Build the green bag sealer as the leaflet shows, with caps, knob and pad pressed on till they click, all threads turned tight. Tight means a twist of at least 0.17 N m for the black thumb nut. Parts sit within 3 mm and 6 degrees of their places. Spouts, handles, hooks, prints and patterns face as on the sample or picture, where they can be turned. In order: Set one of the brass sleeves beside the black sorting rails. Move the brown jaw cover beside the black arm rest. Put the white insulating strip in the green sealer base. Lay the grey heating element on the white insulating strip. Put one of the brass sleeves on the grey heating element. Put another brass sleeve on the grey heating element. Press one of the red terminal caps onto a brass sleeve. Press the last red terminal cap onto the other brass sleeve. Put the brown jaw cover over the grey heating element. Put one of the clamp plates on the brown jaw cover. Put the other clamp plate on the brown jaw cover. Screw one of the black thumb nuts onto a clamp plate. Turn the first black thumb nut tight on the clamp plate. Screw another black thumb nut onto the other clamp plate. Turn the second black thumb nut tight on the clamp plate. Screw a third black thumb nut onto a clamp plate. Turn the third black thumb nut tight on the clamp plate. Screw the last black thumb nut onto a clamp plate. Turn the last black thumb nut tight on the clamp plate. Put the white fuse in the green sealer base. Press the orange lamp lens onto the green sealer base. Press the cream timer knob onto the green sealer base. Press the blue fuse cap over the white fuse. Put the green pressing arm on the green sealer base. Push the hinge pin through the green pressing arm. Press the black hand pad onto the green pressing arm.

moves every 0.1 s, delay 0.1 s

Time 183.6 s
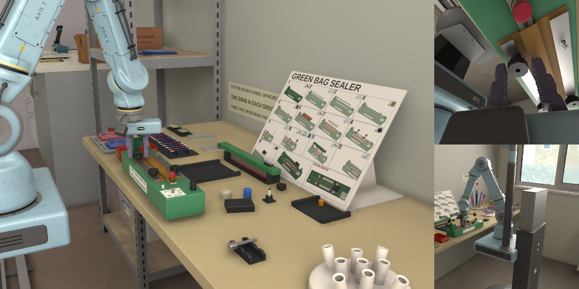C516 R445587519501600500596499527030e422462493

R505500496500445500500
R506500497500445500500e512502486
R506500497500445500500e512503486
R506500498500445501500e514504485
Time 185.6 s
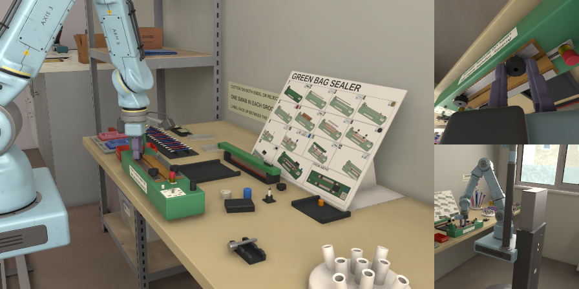C516 R448587517500600499518500598023e430464484

R496501504500558500500
R496501505500558500500
R498501506500559500500
R499501506500558500500
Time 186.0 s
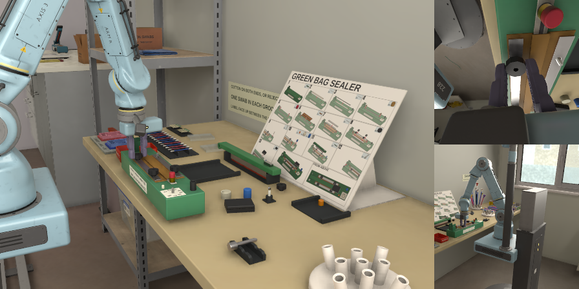C516 R446587518500600500588500548023e424463491

R500501506500558500500
R501501506500558500500
R503501506500558500500
R504501505500558500500e488503519
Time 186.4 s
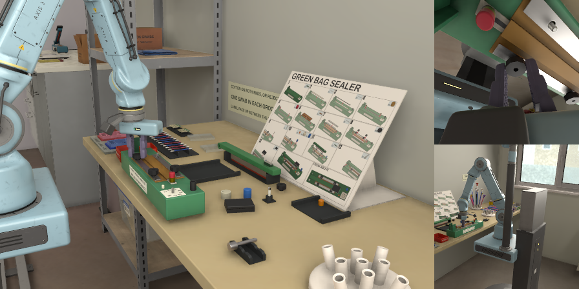C516 R446587521501600500592499462023e419463497

R505501504500559500500
R505501503500559500500
R506501502500558500500
R506501501500558500500
